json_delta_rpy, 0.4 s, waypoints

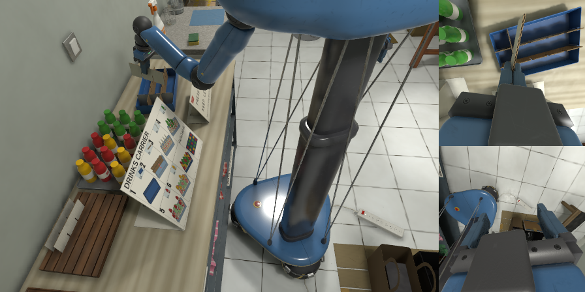R 321 -495 929, 0 0 -100, 0 -100 0, 94. L 500 559 1024, 16 20 -97, 79 -62 0, 6. Base. Camera -664 462 1761, 64 -11 -76, -26 -96 -7

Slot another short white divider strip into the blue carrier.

{"right": {"position": {"x": -0.4, "y": 0.2, "z": 0.3}}, "left": {"position": {"x": 72.3, "y": -20.0, "z": -80.9}, "rotation": {"roll": 1.3, "pitch": -0.9, "yaw": 24.9}, "grip": 0.00}, "base": {"forward": 0.1, "left": 0.0, "turn_left": 0.0}}
